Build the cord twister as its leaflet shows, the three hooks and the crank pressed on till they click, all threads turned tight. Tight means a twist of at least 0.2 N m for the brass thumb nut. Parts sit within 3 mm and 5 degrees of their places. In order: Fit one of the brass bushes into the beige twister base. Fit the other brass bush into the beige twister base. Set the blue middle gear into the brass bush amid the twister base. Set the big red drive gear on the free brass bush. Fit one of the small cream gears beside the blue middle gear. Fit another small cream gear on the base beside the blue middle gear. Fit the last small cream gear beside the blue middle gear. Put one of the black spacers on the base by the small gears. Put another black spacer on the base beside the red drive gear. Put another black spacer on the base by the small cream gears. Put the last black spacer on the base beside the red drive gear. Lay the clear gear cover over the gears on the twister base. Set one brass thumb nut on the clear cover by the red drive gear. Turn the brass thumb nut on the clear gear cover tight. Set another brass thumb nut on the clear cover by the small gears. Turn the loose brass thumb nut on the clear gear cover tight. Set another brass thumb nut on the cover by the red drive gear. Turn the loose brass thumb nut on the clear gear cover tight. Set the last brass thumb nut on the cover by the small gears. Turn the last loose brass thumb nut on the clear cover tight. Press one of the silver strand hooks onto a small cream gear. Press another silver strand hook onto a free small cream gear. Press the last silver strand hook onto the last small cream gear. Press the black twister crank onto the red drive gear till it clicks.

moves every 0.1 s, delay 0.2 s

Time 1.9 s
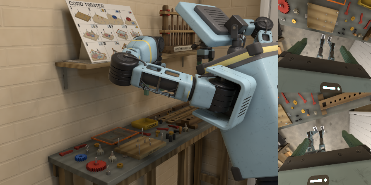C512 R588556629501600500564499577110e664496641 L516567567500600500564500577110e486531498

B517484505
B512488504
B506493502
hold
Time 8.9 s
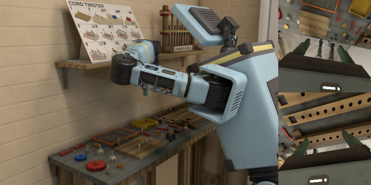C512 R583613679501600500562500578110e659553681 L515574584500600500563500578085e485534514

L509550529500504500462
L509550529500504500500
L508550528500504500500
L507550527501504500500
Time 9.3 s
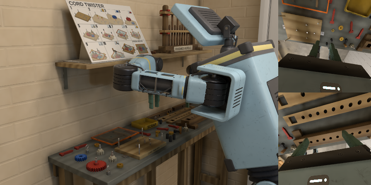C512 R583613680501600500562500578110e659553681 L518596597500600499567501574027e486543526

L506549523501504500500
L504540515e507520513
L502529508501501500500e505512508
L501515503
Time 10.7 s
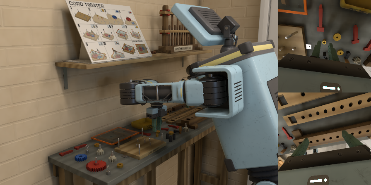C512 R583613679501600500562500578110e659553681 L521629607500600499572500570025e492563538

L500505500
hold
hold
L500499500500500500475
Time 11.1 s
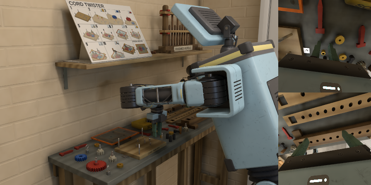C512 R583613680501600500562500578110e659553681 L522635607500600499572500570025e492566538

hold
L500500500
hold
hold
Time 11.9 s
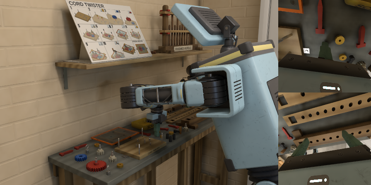C512 R583613680501600500562500578110e659553681 L522635607500600499572500570000e492566538

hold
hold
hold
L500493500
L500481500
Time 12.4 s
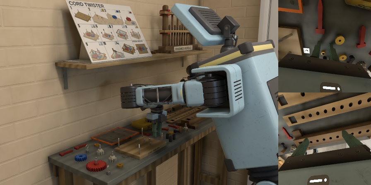C512 R583613680501600500562500578110e659553681 L522635607500600499572501570025e492566538

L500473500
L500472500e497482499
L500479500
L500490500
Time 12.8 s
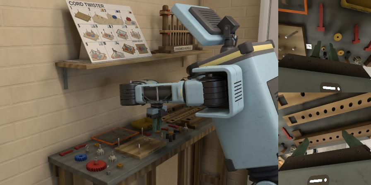C512 R583613680501600500562500578110e659553681 L522627607500600499572501570025e492563538

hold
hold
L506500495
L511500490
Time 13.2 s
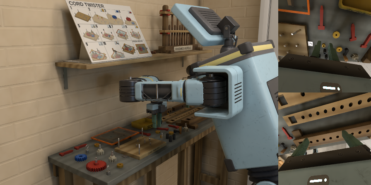C512 R583613680501600500562500578110e659553681 L522623607500600499572501570025e491559538

L513500488
L511500489
L507500493
hold
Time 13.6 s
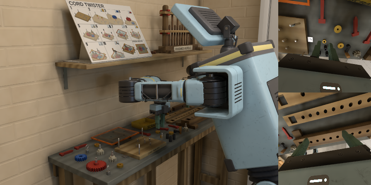C512 R583613679501600500562500578110e659553681 L526623603500600499572501570025e491559537

hold
hold
L500510500
L500519500501500500500
R500500500 L501525500
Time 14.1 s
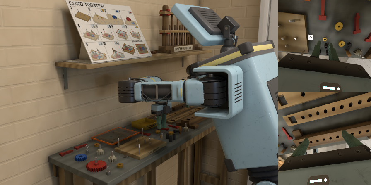C512 R583613680501600500562500578110e659553681 L527623602500600499572501570025e490559536

L500524501
L500519500e502507502
L500511500
L500505500
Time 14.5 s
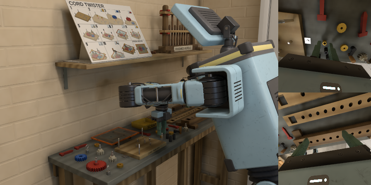C512 R583613679501600500562500578110e659553681 L527632602500600499572500570025e491565536

hold
hold
L500500500500500500475
hold
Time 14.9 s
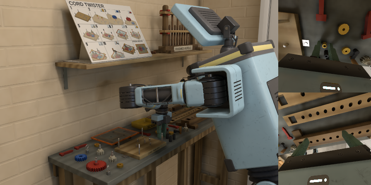C512 R583613679501600500562500578110e659553681 L528635602500600499572500570025e491566536

hold
hold
hold
hold
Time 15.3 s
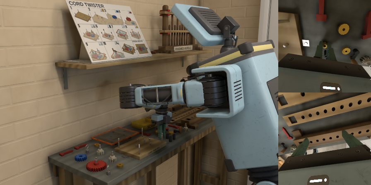C512 R583613680501600500562500578110e659553681 L527635602500600499572500570013e491566536

L500488500
L499476499
L495471495
L490473489
L481479478
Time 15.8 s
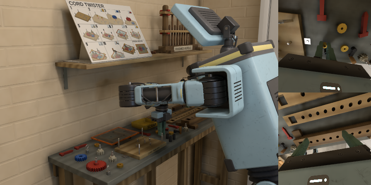C512 R583613680501600500562500578110e659553681 L527630602500600500572500570013e491563536

L473486467e485488462
L467493460e485491452
L465497457e488495447
L463499455e492497445
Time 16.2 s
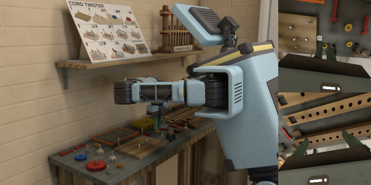C512 R583614680501600500562500578110e659553681 L520621592500600500572500570013e486558524

L463501456e496498446
L466505459e500501451
L471508464e502500457
L481512476e503503473
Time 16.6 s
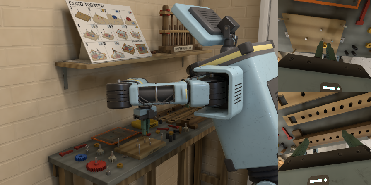C512 R583613680501600500562500578110e659553681 L504620573500600500572500570013e482556500

L490513488
L496509496
hold
hold
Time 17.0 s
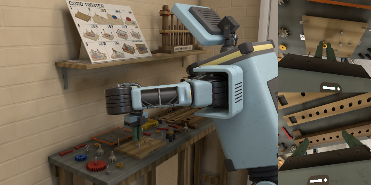C512 R583613679500600500562500578110e659553681 L495625561500600500572500570013e483557487

hold
L500503500
L501506499
L501507499
L500506500
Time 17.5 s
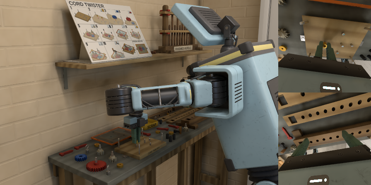C512 R583613679501600500562500578110e659553681 L495626561500600499572501570013e483558487

L500504500
hold
hold
hold
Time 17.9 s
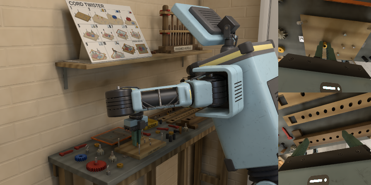C512 R583613679501600500562500578110e659553681 L495629561500600499572501570013e483559487

L500505500
L500509500
hold
L500502500
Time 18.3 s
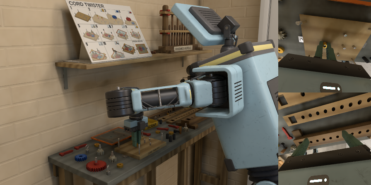C512 R583613679501600500562500578110e659553681 L495630561500600499572501570013e483560487

hold
hold
L500501500500500500512
hold
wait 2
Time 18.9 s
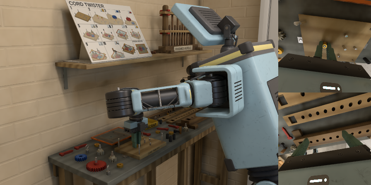C512 R583613680501600500562500578110e659553681 L495631561500600499572501570021e483560487

R495500504500500500460 L500493500
R487502511500500500460 L500482500
R475504520499500500460 L499468500
R465505529 L499456501e499479498
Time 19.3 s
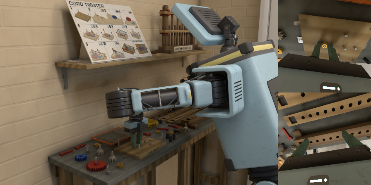C512 R582613680501600500562500578110e658553681 L495630561500600499572501570025e483560487

R459505534 L500455501e499478498
R456506536 L500464500e500484498
R457507535501500500460 L500478499
R460510533501500500460 L500492500
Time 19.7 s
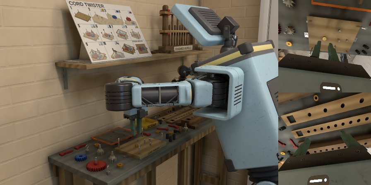C512 R568616692501600499562500578095e643554683 L495613561500600500572500570025e483552486

R468514526500500500460
R480516517500500501474
R490513509501500501500 L500500500
R497506503
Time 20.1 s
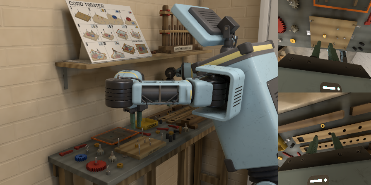C512 R551620706502600498562500578037e622557680 L495607561500600499572500570025e483550485

hold
hold
hold
R499510500 L500500500
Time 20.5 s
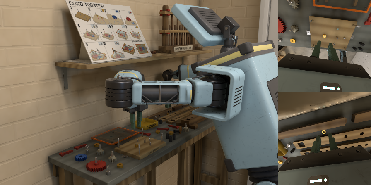C512 R549623708501600499562500578026e618559678 L495607561500600499572500570025e483550486

R498519499
R498525498
R499524499
R500519499
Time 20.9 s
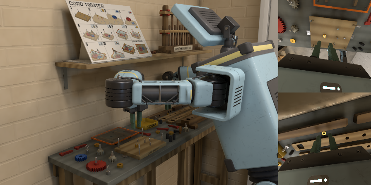C512 R548628708501600499562500578026e617561678 L495607561500600499572500570025e483550485

R500511500
R500505500
hold
hold
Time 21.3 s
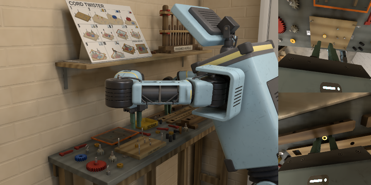C512 R548636707501600499562500578026e616565677 L495607561500600499572500570025e483550485

R500500501500500500475
hold
hold
hold
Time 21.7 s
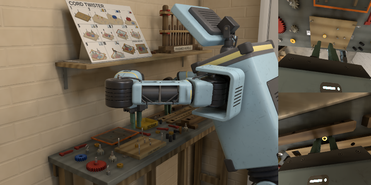C512 R548636707501600499562500578023e616565677 L495607561500600499572500570025e483550485

hold
hold
R500484500e502489502
R500469500
R500464500
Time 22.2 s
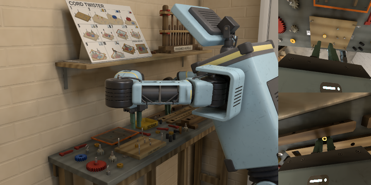C512 R548636707501600499562500578014e616565677 L495607561500600499572500570025e483550485

R500470499
R500481500
hold
hold
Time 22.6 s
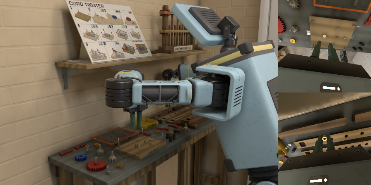C512 R548621707500600499562500578014e618558678 L495607561500600499572500570025e483550485

hold
R500500500
B500503500
B500509500
B500516500
B499522500
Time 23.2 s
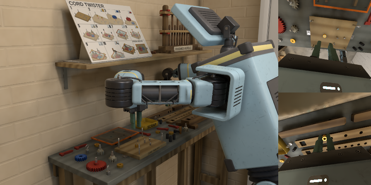C512 R548621707501600499562500578014e617557678 L495607561500600499572501570025e483550485

B499527499
R500499499501500500500 B499530499
R500500500 B500533499
B500534500
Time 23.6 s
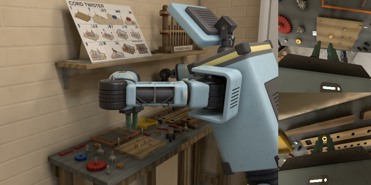C512 R542621700501600499562500578014e612557671 L490607554500600499572501570025e478550478

B499534500
B499532500
B499529499
B499525499
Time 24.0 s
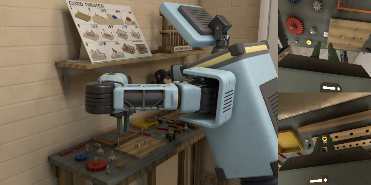C512 R533621688501600500562500578014e604557659 L480608542500600499572500570025e468550466

B500520500
B500515500
B500508500
hold
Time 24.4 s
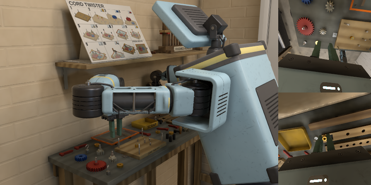C512 R527621679501600500562500578014e597557650 L473607533500600500572500569025e461550457

hold
hold
hold
hold
